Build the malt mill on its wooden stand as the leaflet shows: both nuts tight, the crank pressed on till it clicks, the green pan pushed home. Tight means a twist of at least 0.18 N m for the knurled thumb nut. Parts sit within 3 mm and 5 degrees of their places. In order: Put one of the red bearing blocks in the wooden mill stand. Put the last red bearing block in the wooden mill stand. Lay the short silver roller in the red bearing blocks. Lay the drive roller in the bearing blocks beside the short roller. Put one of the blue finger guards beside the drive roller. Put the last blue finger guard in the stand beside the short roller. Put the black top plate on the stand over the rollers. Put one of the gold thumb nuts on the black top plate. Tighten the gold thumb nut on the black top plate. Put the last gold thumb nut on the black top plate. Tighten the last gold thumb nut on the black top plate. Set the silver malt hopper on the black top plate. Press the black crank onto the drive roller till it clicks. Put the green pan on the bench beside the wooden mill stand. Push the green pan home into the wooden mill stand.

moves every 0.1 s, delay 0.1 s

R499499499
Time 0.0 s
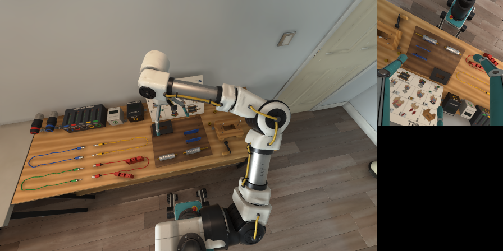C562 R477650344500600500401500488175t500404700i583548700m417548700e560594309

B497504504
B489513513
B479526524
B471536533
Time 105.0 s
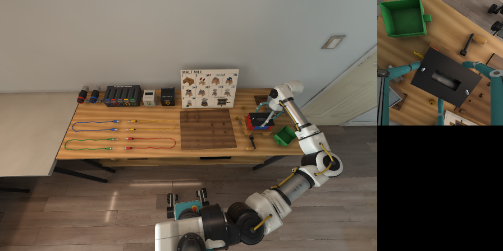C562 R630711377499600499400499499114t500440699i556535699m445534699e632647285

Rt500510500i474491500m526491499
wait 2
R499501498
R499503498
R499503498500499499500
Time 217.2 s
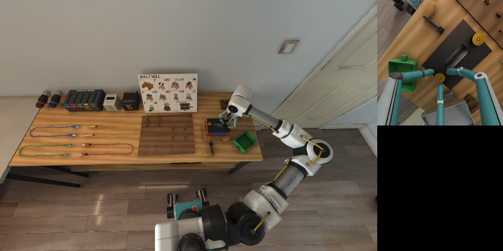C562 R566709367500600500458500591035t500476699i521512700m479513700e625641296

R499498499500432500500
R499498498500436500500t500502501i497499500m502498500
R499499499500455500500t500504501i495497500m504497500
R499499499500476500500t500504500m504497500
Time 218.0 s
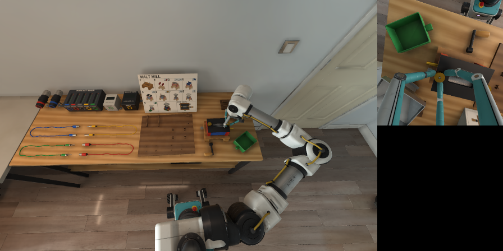C562 R567709367500600500403500523022t500482700i515508700m485509700e625643296

Rt500507497i493496497m507496497
Rt500513495i486491494m514492494
Rt500518494i480488491m519489492
R499498499500503500500i481488492
R499498499500516500500
R499498499500532500500t500516495i482488493m517488493e500499500
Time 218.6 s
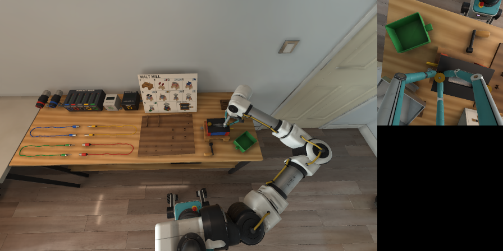C562 R567709367500600500403500525019t500484699i513508699m487509699e625643296

R499498499500544499500
R499498498500546499500
R498498498500533500500i478493492m512484494
R498498497500518500500i476496492m509481494
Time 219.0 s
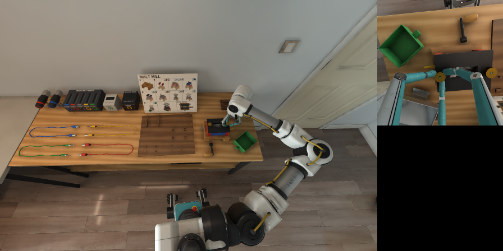C562 R567708367500600500425500566020t500483699i516503699m492513698e625642295

Ri477498492m508477493
Ri479500493m509476492
Ri479501493m509474492
hold
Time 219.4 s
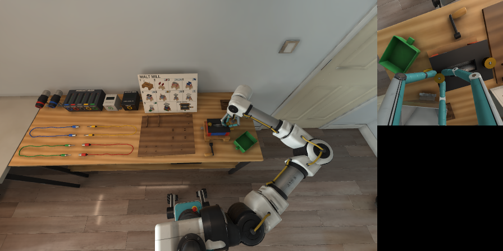C562 R567708366500600500432500573018t500484699i513503699m489513699e625642296

R500498500t500508498i490500497m507490497
Rt500501500i500499500m501500500
Rt500499500i501500500m499501500
Rt500498500i501501500m498500500
Rt500498500i501502500m497500500
Rt500498500m497500500
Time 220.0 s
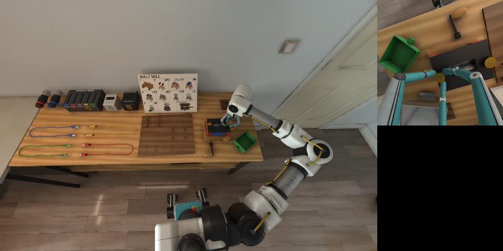C562 R567708367500600500432500573024t500481699i517504699m488515699e625642296

Rt500494500i506507500m493501500
Rt500495500i505507500m493499500
Rt500497500i504506500m494498500
Ri501503500
R499493498
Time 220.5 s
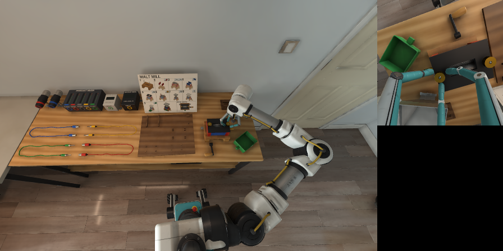C562 R567708367500600500432500573036t500476699i521511699m480514699e625642296

R499482498m499499500e500491498
R503473504501498500500t500494500i505504500m494502500
R511470514501494500500t500489500i510506500m489505500
R521475527500489500500t500495500i504503500m495502500
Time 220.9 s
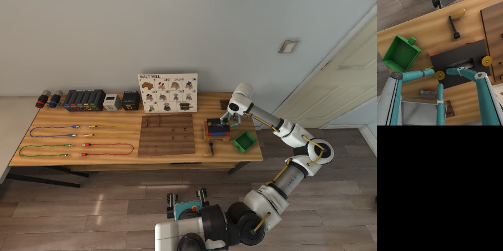C562 R567703369500600500431500573042t500472699i524513699m477514699e624639297

R531483541500485500500t500494500i505503500m494503500
R538491549500483500500
R542497552500483499500t500491500i508505500m492505500
R542502553500483499500t500496500i503502500m497502500
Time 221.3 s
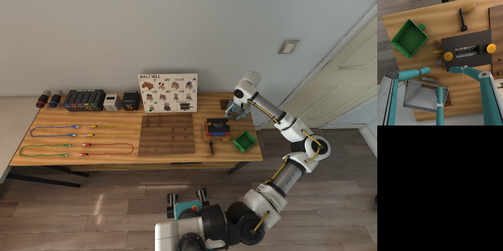C562 R578698383499600500420499560058t500464699i530517699m469518699e619639302

R541506552501483499500t500493500i507504500m494504500e472503527
R535511543501485499500t500490500i509505500m491505500e473504525
R525517530501489499500t500485500i514508500m487508500e480507517
R514517516502493499500t500483500i515509500m485509500
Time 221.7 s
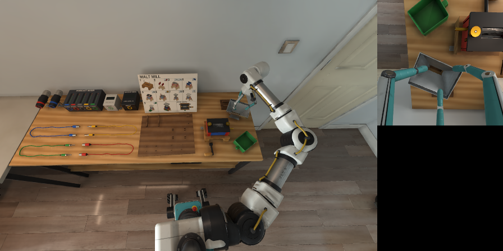C562 R592701399499600499410500544079t500454700i540523699m460523699e610640310

R506511507t500483500i515509500m484509500
Rt500483500i515509500m484509500
Rt500483500i516509500m484509500
Rt500483500i516509500m485509500
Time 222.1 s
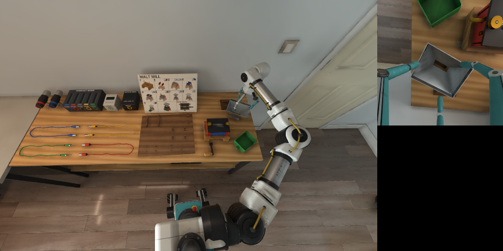C562 R595705402500600500408500540124t500431700i559534700m441534700e610641311

Rt500483500i515509500m485509500
Rt500488500i511506500
hold
hold
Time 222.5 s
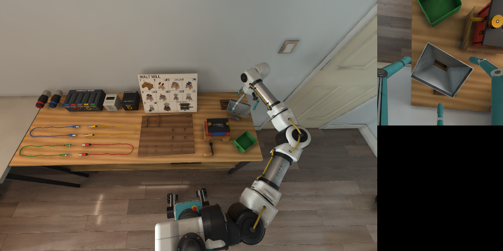C562 R595705402500600500408500540166t500411700i578545700m423545700e610641310

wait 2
R499511499499499500500
R499522500
R499530500
R500529500
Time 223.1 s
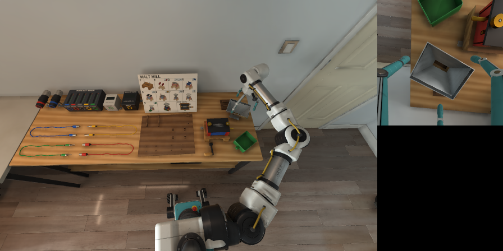C562 R595710403500600499408500539166t500411700i578545700m423545700e610644311

R500519499
hold
hold
Rt500502500i498499500m502499500
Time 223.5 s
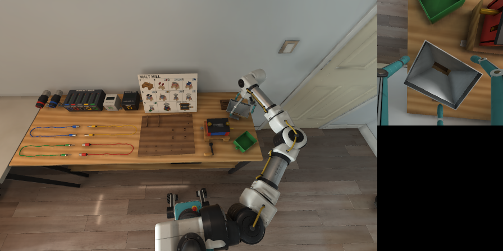C562 R595716403500600499408500539166t500411700i578545700m423545700e610646311

Rt500504500i496498500m504498500
Rt500504500m504498500
Rt500504500i497498500m504498500
Rt500504500i497498500m503498500
Rt500504500i497498500m503498500
Rt500504500i497498500m503498500
Rt500504500i497498500m503498500
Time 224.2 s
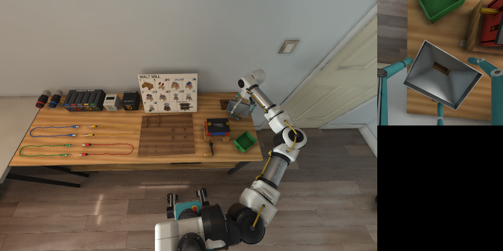C562 R595717403500600499408500539143t500422700i568539700m433539700e610646311

Rt500504500i497498500m503498500
Rt500504500i497498500m503498500
Rt500499500i497498500m504498500
Ri497498500m504498500
Ri496498500m504498500
Ri500501500m499500500
Rt500505501i494497501m507496501
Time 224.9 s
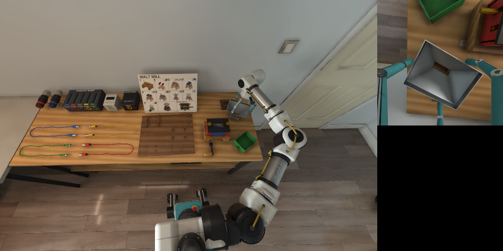C562 R595717403500600499408500539140t500422700i566537700m435537700e610646311

Rt500512501i486493502m514492502
Rt500516501i480489501m521488501
Rt500514501i481490501m520489501
R498497498t500511501i480490501
R498491498m520491501
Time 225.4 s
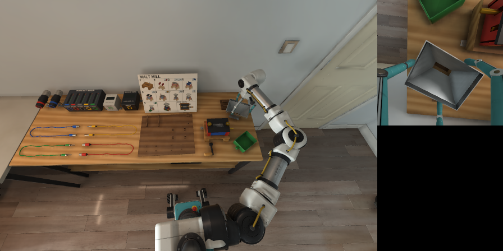C562 R595717403500600499408500539133t500427700i564536700m437535700e610646311

R499484498m520492501
R499478499i480491501
R499477499e494490503
R499482499
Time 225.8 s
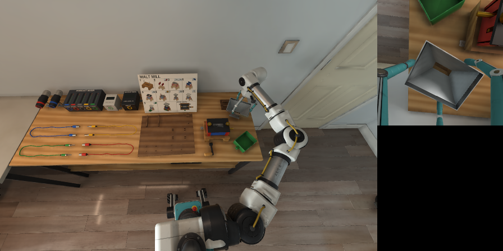C562 R594711403500600499408500539133t500427700i564536700m437535700e610644311

R499489498
Ri479492501m521493501
hold
hold
R497484497500498500500
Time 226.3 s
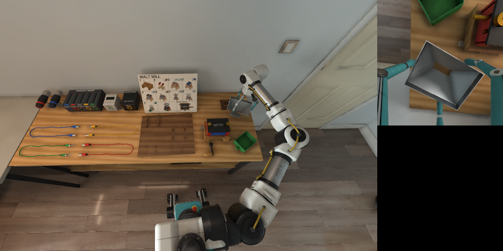C562 R595709402500600499408500539133t500427700i564536700m437536700e609642311

R494470495500496500500
R487454488500493500500i479493501m521493501
R479447480500491500500
R471447473500490500500e505480491
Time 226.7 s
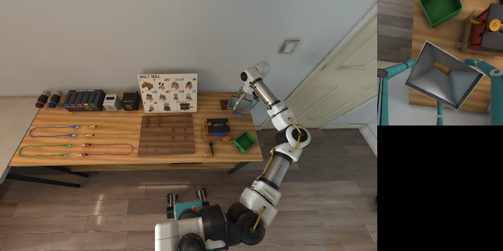C562 R592699400500600499406500534133t500428700i564536700m437536700e610638309

R466449469500489500500e505481490
R462455466500489500500e505482490
R460460464500490500500t500509501i478494501m522493501
R459465463499490500500
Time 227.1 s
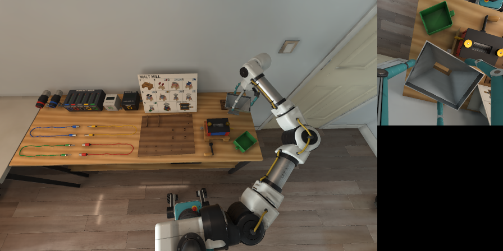C562 R581683391500600500402500521133t500428700i565537700m437536700e612631306

R459468462499490500500
R457472461499490500500t500508501i479494502m521494501
R456478460500490500500e501490495
R456490460500490500500e503495495
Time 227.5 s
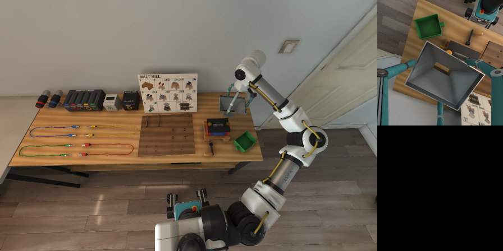C562 R567673378501600500400501510133t500428700i565537700m437537700e613627303

R459504463499490501500i477493501m522493501e504500496
R471517473499493501500e505506498
R485524486499496501500
R494519494
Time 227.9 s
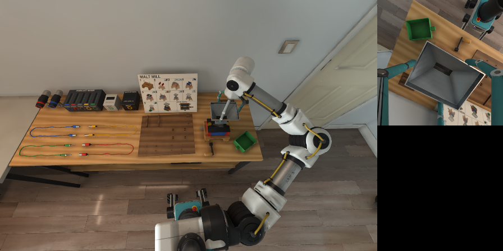C562 R555675367501600500400501500133t500429700i565538700m438538700e615628303

R498510498t500506501i478494502m521493502
R499502498
Ri477494501m521493501
Ri476493502m523492501
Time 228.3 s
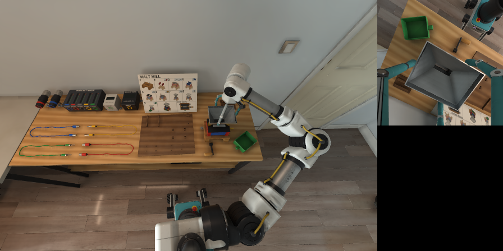C562 R554679367500600499400500499134t500429701i564538700m437538700e615629303

Rm523493501
R500499499i477493502m522493501
R501502500i478494501m522494501
R502504500
R501505499t500505500i477494501
R500504499
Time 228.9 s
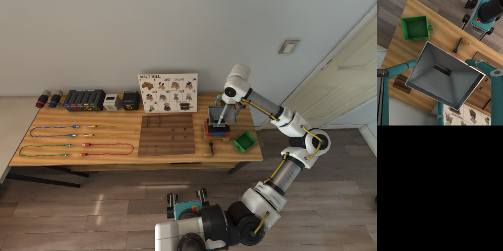C562 R555681367500600499400500499134t500429701i564538700m437538700e616630302

R499503498
R498504499
R498505499
R499505499
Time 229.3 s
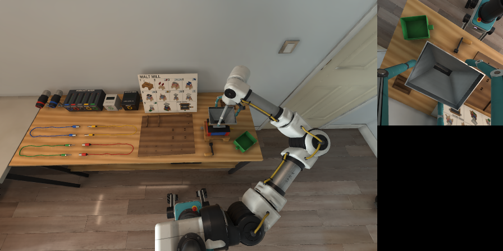C562 R555683367500600499400500499134t500429700i564539700m437538700e616631302

Rt500504501
hold
hold
hold
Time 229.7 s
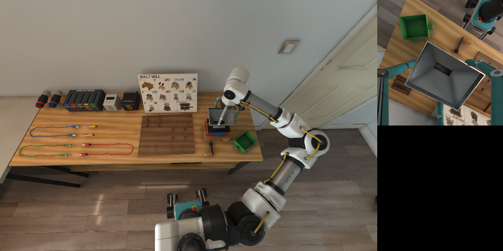C562 R555684367500600499400500499134t500429701i564539700m437538700e616632302

Ri477495501
hold
R499499498
R499502498
R499504498500499500500
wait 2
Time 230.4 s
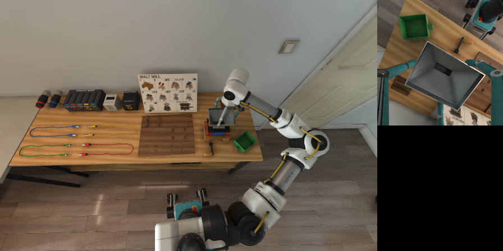C562 R555686367500600499400500498134t500429701i564539700m437538700e616632302

hold
R499499499t500504500i481495501m519495501
Rt500501500i492498501m508498501
Rt500499500i501500500m499500500
Ri501501500m499500500
Rt500498500i501501500m499501500
Rt500497500i501501500m498501500
Rt500495500i503502500m496503500
Rt500490500i508504500m492504500
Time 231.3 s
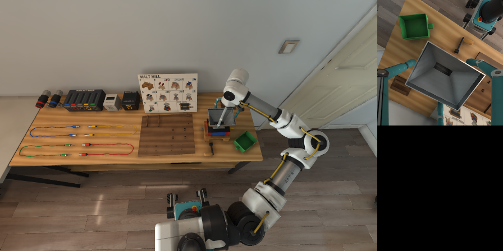C562 R555686367500600499400500498140t500426701i567540700m434539700e617632302

Rt500491499i507503500
Rt500493499i504501500
hold
R499491499
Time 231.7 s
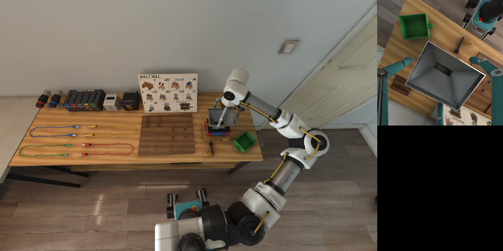C562 R555686367500600499400500498157t500416700i574543700m427543700e617632302

R499481499
R499471499
R498466498e494485500
R498465498
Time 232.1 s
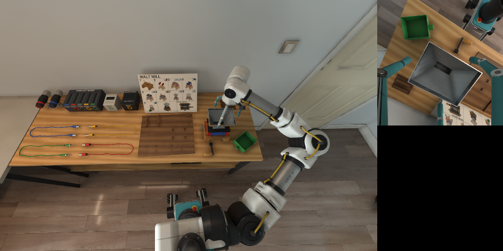C562 R555680367500600499400500498158t500415700i574543700m427543700e615629303

R499467499
R499476499
hold
hold
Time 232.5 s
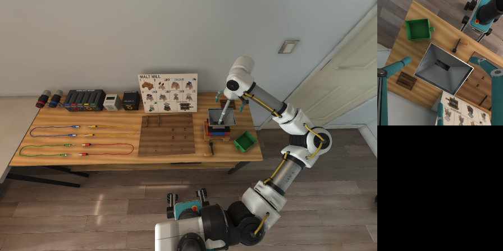C562 R555670367500600499400500498158t500415700i574543700m427543700e613626303

R499498498
hold
hold
B499499500
B495493500
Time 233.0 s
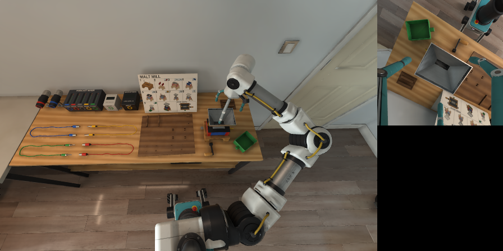C562 R555670367500600499400500498158t500415700i574543700m427543700e613625303

B488483500
B481472500
R506499498501500500500 B475463499
B471456499
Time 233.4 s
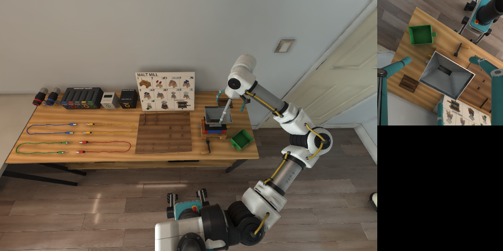C562 R557669367501600499400501498158t500415700i574543700m427543700e618626303

R504500499 B467451499
B465449500
B464449500
B464450499
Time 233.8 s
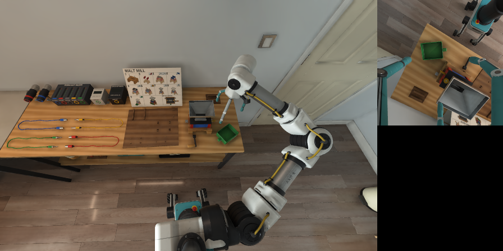C562 R556670367500600500400500498158t500415700i574543700m427543700e614626303

B466452499
B470456499
B474463499
B479471499
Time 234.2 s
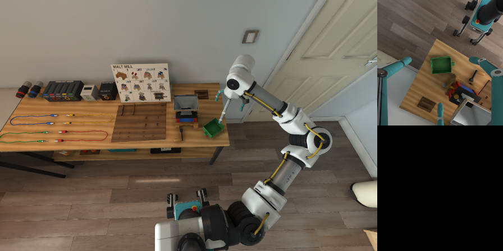C562 R554670367500600500400500498158t500415700i574543700m427543700e611625303

B486480499
B493490500
hold
hold
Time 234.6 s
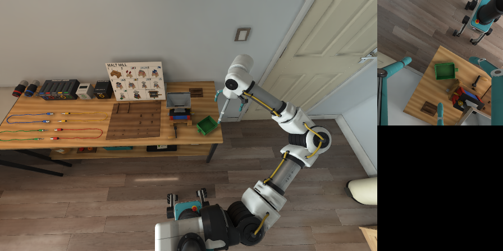C562 R552670367500600500400500498158t500415700i574543700m427543700e610625303

hold
hold
hold
hold
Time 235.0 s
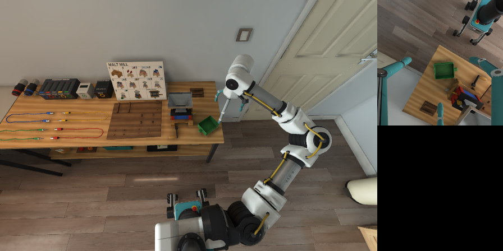C562 R554669367501600500400501498158t500415700i574543700m427543700e613625303

hold
hold
hold
R497499498500501500500m499500500
R489499496500505500500t500506500i496497500m504497500
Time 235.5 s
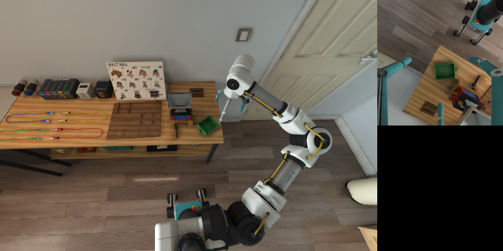C562 R555670367500600500400500498158t500415700i574543700m427543700e613625303

R479501494500509500500t500511500i491494500m509494500
R468506492500513500500t500511500i491495500
R462513491500516500500t500511500i491495500m509495500
R460517491500518500500t500511500i490495500m509495500
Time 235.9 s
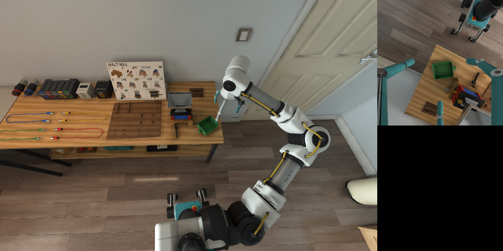C562 R547671366500600500400500509137t500426700i565538700m435537700e610625306

R460520491500519500500t500511500i490495500m509495500e485497511
R460520491501519500500t500511500i490495500m509495500
R460520491501518500500t500511500i490494500m510495500
R460521491500518500500t500511500i490494500m510494500
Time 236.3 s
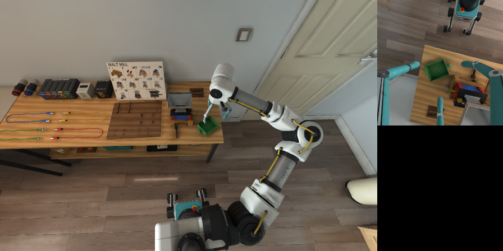C562 R534678363501600500405501531110t500441700i553531700m446531700e604624310

R460521492500518501500t500511500i490494500m510494500
R461522492501519501500t500512500i490494500m510494500
R461522492501519501500t500512500i490494500m510494500
R462522491501518502500t500512500i490494500m510494500e481500511
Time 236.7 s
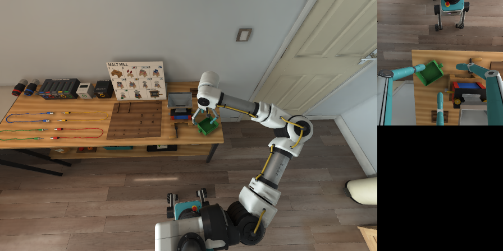C562 R521686361501600500414501551080t500456700i541524700m459524700e597624315

R461522492501518502500t500512500i490494500m511494500e481502511
R462522492502518502500t500506500i489494500m511494500e482502510
R462523493502519502500t500505500i495497500m505497500
R462523493501519502500i496497500m504497500
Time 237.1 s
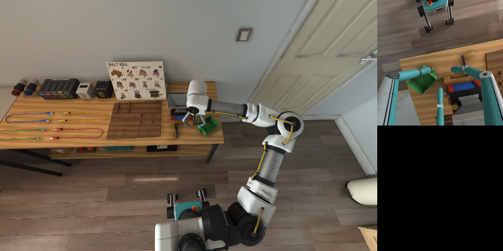C562 R508694358499600502427498569052t500468700i528517700m472517700e590624318

R462524494501518502500t500507499i495497499m505497499
R462524494501518502500t500501500i498499500m502499500
R462524495501518503500
R463525495501519503500m499501500e475506510
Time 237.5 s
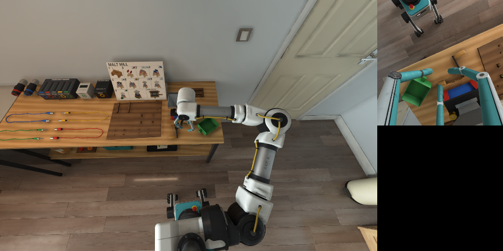C562 R495702357498600503444496583044t500472699i524514699m475514700e581626323

R463526496501519503500
R464526497501518502500
R464528498501518502500
R466529502501518502500
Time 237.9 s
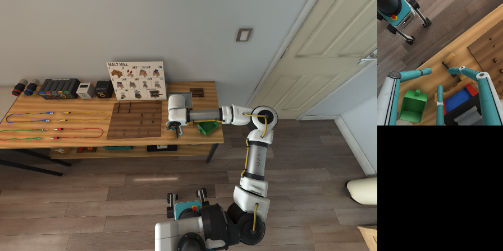C562 R483712357496600504464494593046t500471700i525515700m475515699e571629327

R470530504501518503500
R479531507501515503500
R489530508501511502500e491515505
R495521506500506501500
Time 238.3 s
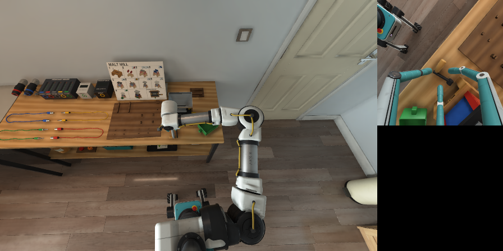C562 R474723359495600506483493598046t500471700i525515700m475515699e564634330

R498510503500503501500
hold
hold
R500499499
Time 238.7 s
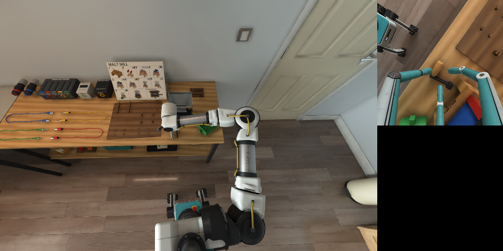C562 R473727360494600506487493599046t500471700i525515700m475515699e564635330

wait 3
R500499499
hold
hold
R497510499500500495500
R494521500499500491500
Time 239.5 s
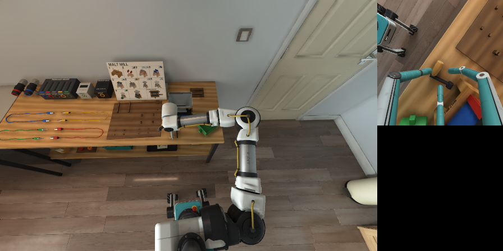C562 R473727360494600506487493599046t500471700i525515700m475515699e563635330

R492529500499500489500
R493530500499500491500
R496528499500500494500
R498525499
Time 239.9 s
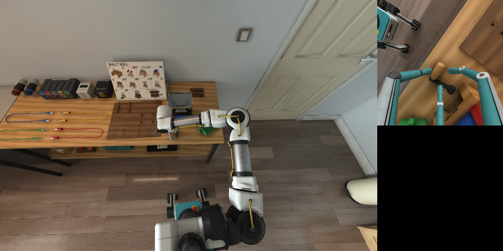C562 R472737360505600504487496599046t500471700i525515700m475515699e553640331

R499517499
hold
hold
Rt500504500i497498500m502498500
